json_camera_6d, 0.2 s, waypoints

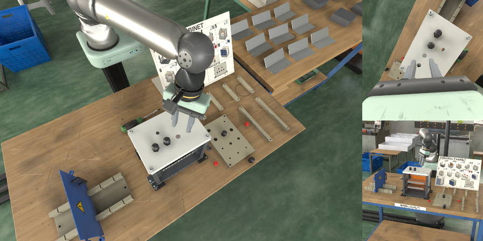R 2 13 521, -11 66 75, -92 -36 18, 34. Base. Camera 750, 2 -47 -88
{"arm": {"position": [0.002, 0.013, 0.521], "rotation": [-0.385, 0.664, -0.641, -0.916, -0.358, 0.179], "gripper": 0.034}, "base": [0.000, 0.000, 0.000]}

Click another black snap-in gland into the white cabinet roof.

{"arm": {"position": [0.047, -0.013, 0.532], "rotation": [-0.273, 0.697, -0.663, -0.958, -0.256, 0.125], "gripper": 0.034}, "base": [0.000, 0.000, 0.000]}
